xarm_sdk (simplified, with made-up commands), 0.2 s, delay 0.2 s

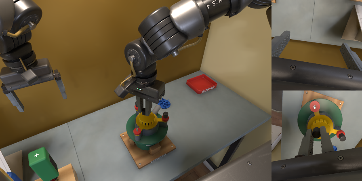R 419 63 1020, 0 0 -100, 83 55 0, 16. L 531 343 1087, 0 0 -100, 0 100 0, 110. Camera 70 231 1432, 71 -29 -65, -41 -91 -4
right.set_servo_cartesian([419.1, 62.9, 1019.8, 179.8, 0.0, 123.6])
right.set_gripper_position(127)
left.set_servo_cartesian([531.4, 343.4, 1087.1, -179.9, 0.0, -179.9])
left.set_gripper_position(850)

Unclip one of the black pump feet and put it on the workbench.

right.set_servo_cartesian([468.9, -32.7, 1020.1, 180.0, 0.0, 123.6])
right.set_gripper_position(2)
left.set_servo_cartesian([532.2, 342.6, 1087.1, -180.0, -0.1, -180.0])
